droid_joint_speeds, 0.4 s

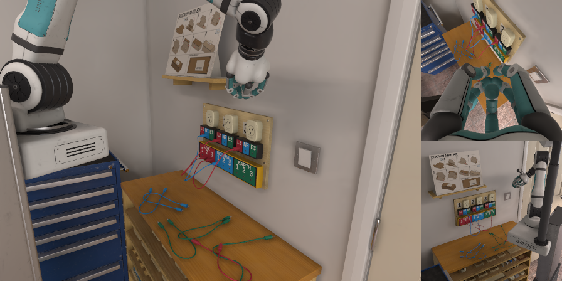R joints 66 17 103 47 75 26, 417 -367 529, 59 39 -70, -15 -80 -58, 15, tips 0 -18 147, 18 -6 147, 3 7 143, 12 -17 93, -7 -1 143. Torso joints 942. Camera -250 -697 593, 81 53 -26, 55 -84 2

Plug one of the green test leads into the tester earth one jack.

[0.00, 0.00, 0.00, 0.00, 0.00, 0.00, 0.87, 0.000, 0.000, 0.000, 0.000, 0.000, 0.000, 0.014, 0.012, 0.009, 0.000, 0.000, 0.000, -0.016, -0.010, 0.009, 0.000]
